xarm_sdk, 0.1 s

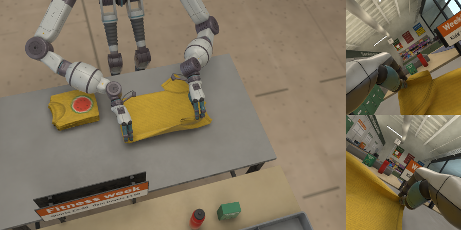R 878 -172 69, 65 0 -76, 76 0 65, 0, tips 21 47 153, 31 62 155, 5 61 155. L 877 187 150, 64 1 -77, -77 0 -64, 0, tips 20 -49 154, 30 -67 156, 5 -63 155. Base. Camera 1715 -312 1795, -46 20 -87, 27 96 7
right.set_servo_cartesian([878.5, -171.7, 68.6, 139.5, -0.3, 89.9])
right.set_gripper_position(0)
right.move_thumb(20.6, 47.0, 153.0)
right.move_index(31.3, 62.1, 154.8)
right.move_middle(5.5, 61.2, 154.5)
left.set_servo_cartesian([877.4, 187.3, 150.3, -140.1, 0.4, -89.8])
left.set_gripper_position(0)
left.move_thumb(20.4, -49.4, 154.0)
left.move_index(30.0, -66.9, 155.9)
left.move_middle(5.3, -63.2, 155.1)
base.move(0.0, 0.0, 0.0)

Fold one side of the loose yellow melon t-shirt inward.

right.set_servo_cartesian([880.5, -171.7, 68.6, 139.6, -0.3, 89.9])
right.move_thumb(25.9, 82.0, 137.1)
right.move_index(27.9, 38.4, 143.2)
right.move_middle(6.9, 49.7, 148.1)
left.set_servo_cartesian([886.5, 187.3, 159.3, -140.0, 0.3, -89.9])
left.move_thumb(25.9, -87.8, 136.3)
left.move_index(28.5, -39.4, 142.8)
left.move_middle(6.8, -50.4, 148.1)
